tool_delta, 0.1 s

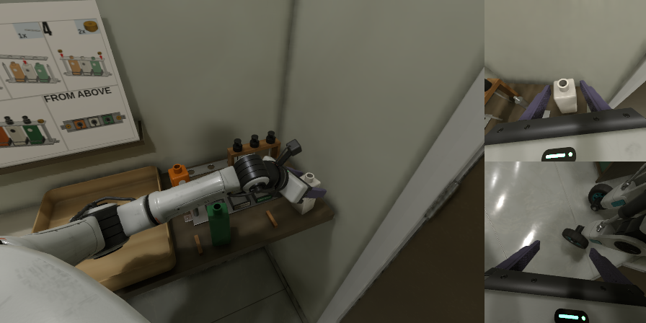R 160 883 -428, -29 94 20, 11 -18 98, 128. L 190 468 459, 66 59 46, 57 0 -82, 76. Base. Head 32 40. Camera 1368, 0 64 77, 100 0 0

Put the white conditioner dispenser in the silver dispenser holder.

L500500513 B500500500
